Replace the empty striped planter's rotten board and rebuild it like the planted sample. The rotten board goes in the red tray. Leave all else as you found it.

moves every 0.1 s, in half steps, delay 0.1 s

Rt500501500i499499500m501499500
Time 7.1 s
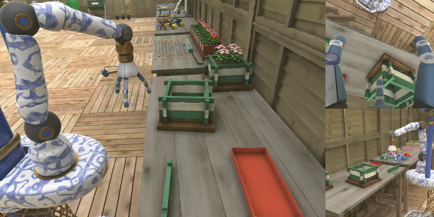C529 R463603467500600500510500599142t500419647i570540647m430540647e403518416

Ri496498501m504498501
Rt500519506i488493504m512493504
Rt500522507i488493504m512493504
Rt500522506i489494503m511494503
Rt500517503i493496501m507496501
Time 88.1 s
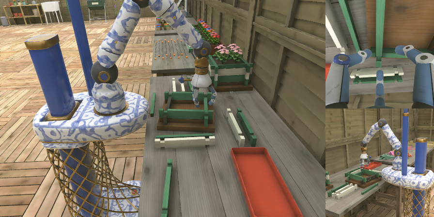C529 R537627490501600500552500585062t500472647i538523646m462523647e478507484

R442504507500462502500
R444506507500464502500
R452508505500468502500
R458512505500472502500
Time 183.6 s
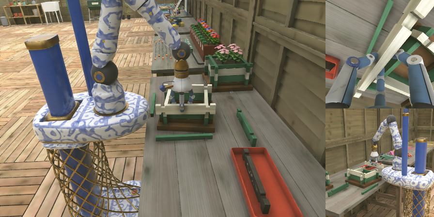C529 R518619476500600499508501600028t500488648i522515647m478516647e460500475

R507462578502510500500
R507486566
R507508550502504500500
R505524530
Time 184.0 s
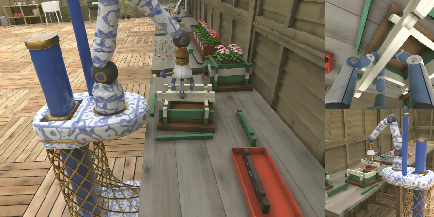C529 R519616491500600500513500599028t500488648i522515647m478516647e459499479

R502528514500502500500
R500520504
hold
hold
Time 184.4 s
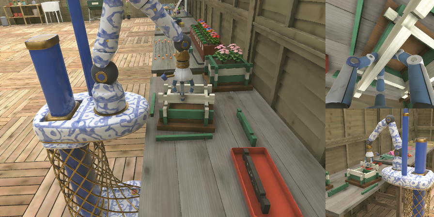C529 R519620492500600499514501599028t500488648i522515647m478516647e463500479

hold
R502508500
R504520500502498500500
R502524500
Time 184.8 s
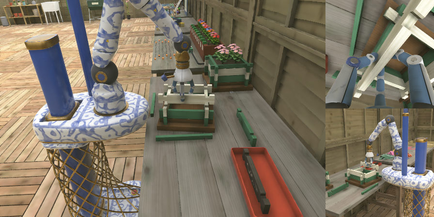C529 R520622492500600500513500599028t500488648i522515647m478516647e465501479

R500520500
R500518500
R500518500
R500518500
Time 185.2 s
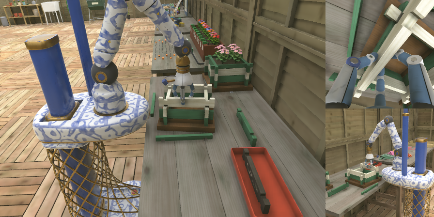C529 R520626492500600500513500599028t500488648i522515647m478516647e468502479

R500516500
R500514500
R500514500
R500510500
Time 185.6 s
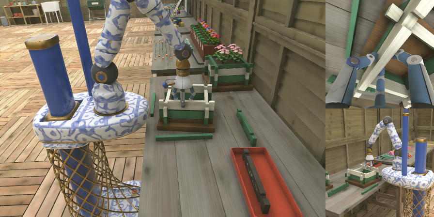C529 R520630492500600500513500599028t500488648i522515647m478516647e471504479

hold
Rt500503498
Rt500505498m503491498
Rt500495499i506504500m494504500
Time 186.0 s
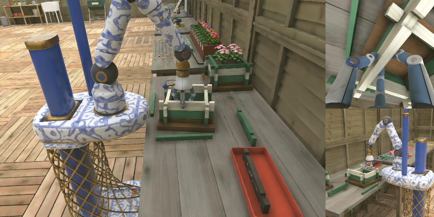C529 R520630492500600500513500599028t500486648i522514647m478514646e471504479

Rt500495499
Rt500495499i505507501m495507501
Rt500495499i506506501m494505501
Rt500495498i507503500m493503500
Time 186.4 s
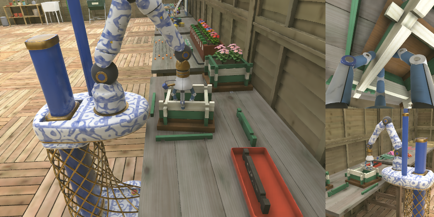C529 R520630492500600500513500599045t500479647i529521648m472521647e471504479

Rt500493500i507501500m492501500
Rt500493500i507500499m493501499
Ri506501499m493501500
hold
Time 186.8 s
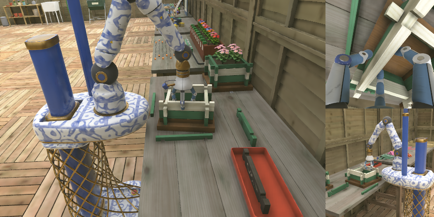C529 R520630492500600500513500599059t500472646i537521647m463522647e471504479

Ri503501500m497501500
hold
hold
R500482500
R502462500
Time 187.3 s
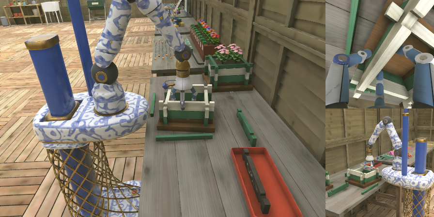C529 R520630492500600500513500599062t500472646i539522647m461522647e470503479

R508444498500504500500
R518438498500512502500
R538446495500522502500
R556460495500530500500
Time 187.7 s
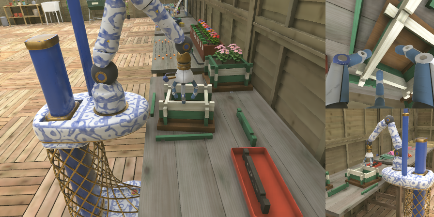C529 R522618492500600500519500598062t500472646i539522647m461522647e464501479

R568476495500536500500
R570490495500538500500
R572500493498540500500
R572504493498540500500
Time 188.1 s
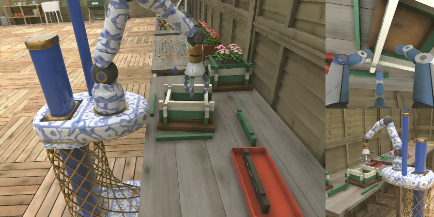C529 R536614490499600500543500590062t500472646i539522647m461522647e473505479

R570510493500540500500
R570514495500540498500
R572518495500540498500
R572520495500540498500
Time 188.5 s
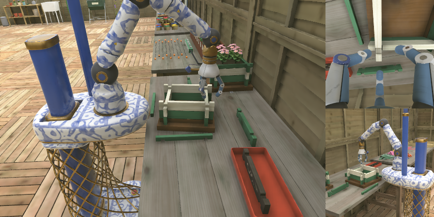C529 R551616489499600500568501574062t500472646i539522647m461522647e485512480

R572524493500540498500
R570526493500540498500
R572528495500540498500
R572530493500540498500
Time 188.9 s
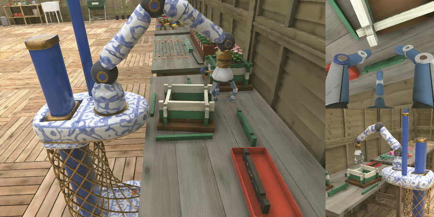C529 R568622488499600500588501548062t500472646i539522647m461523647e497522482

R570536493500540498500
R570540493498540498500
R570546495498540498500
R570552495500538498500
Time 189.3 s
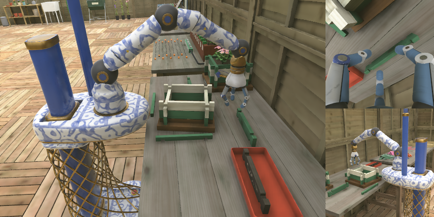C529 R581629487499600500597501524062t500472646i539522647m461523647e509537484

R562558495500534498500
R552558495500528498500
R534552497500518498500
R518540498500510498500
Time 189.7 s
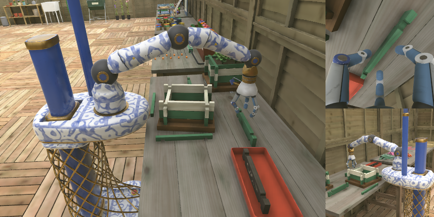C529 R593640486498600500600502501062t500472646i539522647m461523647e517555484

R508522498
hold
R500500500
hold
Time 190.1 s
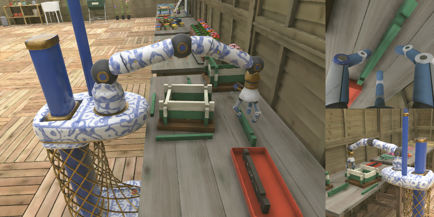C529 R595644486499600500600501498062t500472646i539522647m461523647e518558484

R500502500500500498500
R500510498
R498522498500500498500
R498534498
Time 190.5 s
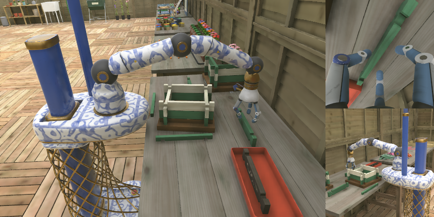C529 R595647485500600500600500498062t500472646i539522647m461523647e518558484

R498538500
R496534500
R494526500
R494514500
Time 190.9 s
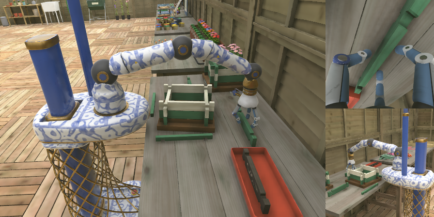C529 R594654485500600500600500498062t500472646i539522647m461523647e519561484

hold
R500498500
hold
hold
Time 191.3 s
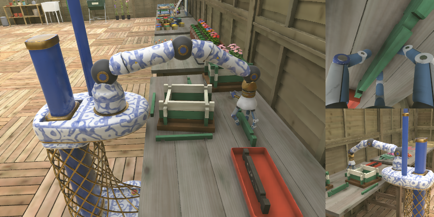C529 R594654485500600500600500498062t500472646i539522647m461523647e519561484

Rt500506501i493496500m507496500
Rt500505502
Rt500505501
Rt500505501i494496500m506496500
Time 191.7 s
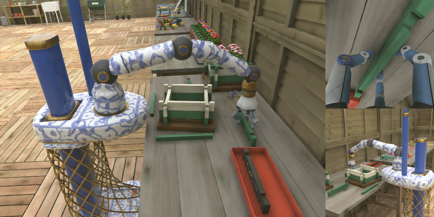C529 R594654485500600500600500498049t500477648i532519647m467519647e519561484

Rt500506501i494496500m506496500
Rt500507500i494496500m506496500
Rt500509499i493497500m506497500
Rt500508498i495498500m505497500
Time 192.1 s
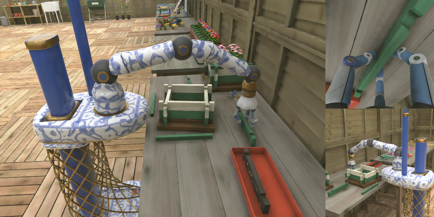C529 R594654485500600500600500498035t500484648i526515647m473516647e519561484

Rt500509497i496498499m505497499
Rt500511496i495496499m507495499
Rt500512495i495493498m507493498
Rt500513494i494491497m506492497
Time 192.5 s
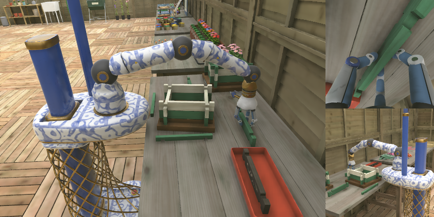C529 R594654485500600500600500498029t500488648i523516647m478516647e519561484

R500496500t500514494i495488497m505489497
R498482500t500515493m504489497
R496464502
R490442508
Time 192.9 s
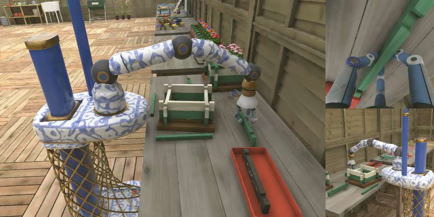C529 R593650486501600500600499498027t500487648i522515647m479515647e518558484

R482426514500502500500
R468414523
R457410531500504500500
R447412541500504502500
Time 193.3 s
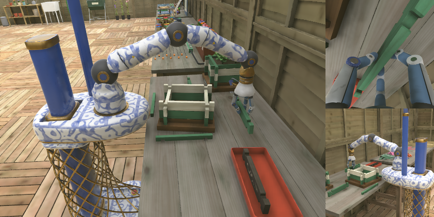C529 R588634490501600500600499496027t500487648i522515647m479515647e511542486

R441418545500506502500
R435422549500506502500
R429428551500506502500e437426529
R425436553500506502500
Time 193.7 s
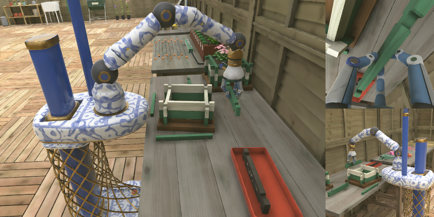C529 R572617501501600500600499492027t500487648i522515647m479515647e499525492

R423442557500506502500
R423454557500506502500
R427468555500506502500
R437490547
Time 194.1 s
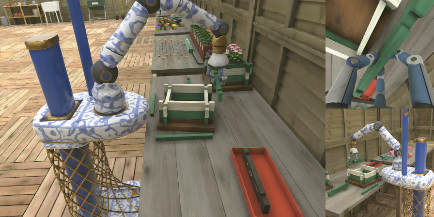C529 R558609511501600500599499488027t500487648i522515647m479515647e485514495

R451508537500504502500
R470522523
R486528512
R496520504500500500500
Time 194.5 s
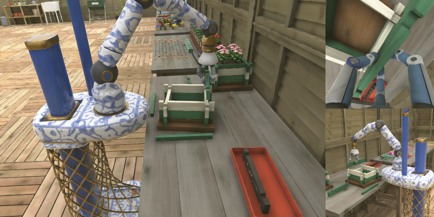C529 R551612517501600500599500486027t500487648i522515647m479515647e482512497

hold
R498500500
hold
hold
R500502502500498506500
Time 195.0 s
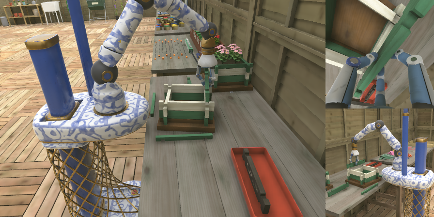C529 R551614517501600500599499486027t500487648i522515647m479515647e482512498

R502506504500496510500
R502510504
R500512502
R498514500
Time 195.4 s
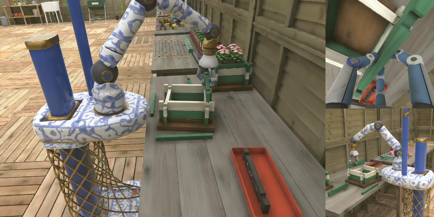C529 R551615518496600500599504488027t500487648i522515647m479515647e485514498

R500518500
R500520500
R500518500
R498516500
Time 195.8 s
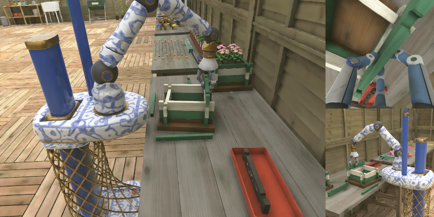C529 R551620518496600500599504488027t500487648i522515647m479515647e486515499

R500516500
R500514500
R500514498
R500514498
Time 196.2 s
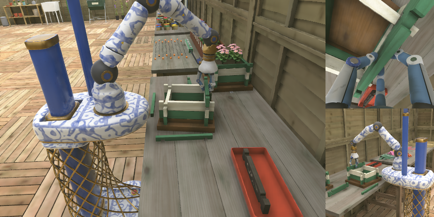C529 R551622518496600500599504488026t500487648i521514647m480515646e487516499

hold
R500506500t500504498m496498501
Rt500506496m493497501
R500502500t500509495m491496501
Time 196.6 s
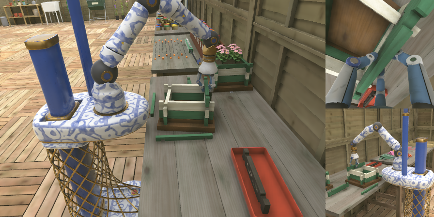C529 R551623518496600500599504488027t500486648i520514646m479515647e488517499

R498490500t500514492m492496500
R498476500t500516492m496494499
R500464500t500515492m501493498
R500462498
